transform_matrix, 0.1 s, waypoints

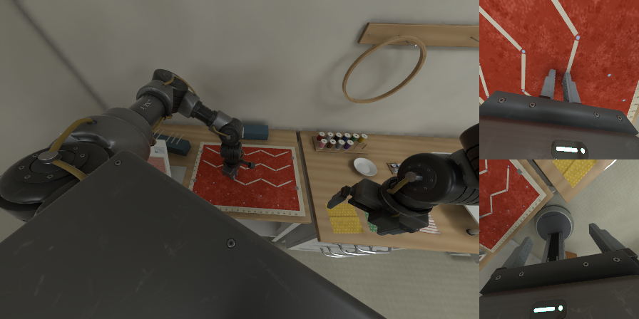R 354 -155 1108, 0 0 -100, 0 -100 0, 110. L 413 258 826, 2 -1 -100, -100 -3 -2, 16. Base. Head 32 56. Camera 110 37 1521, 47 30 -83, 53 -85 0
right matrix: 1.000 0.000 0.001 0.354 0.000 -1.000 0.002 -0.155 0.001 -0.002 -1.000 1.108; gripper: 0.110
left matrix: 0.032 -0.999 0.021 0.413 -0.999 -0.032 -0.015 0.258 0.015 -0.020 -1.000 0.826; gripper: 0.016
base: 0.000 0.000 0.000
head: 0.558 0.978

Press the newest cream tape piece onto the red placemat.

left matrix: 0.104 -0.995 -0.001 0.417 -0.995 -0.104 -0.001 0.279 0.001 0.001 -1.000 0.856
head: 0.546 0.973
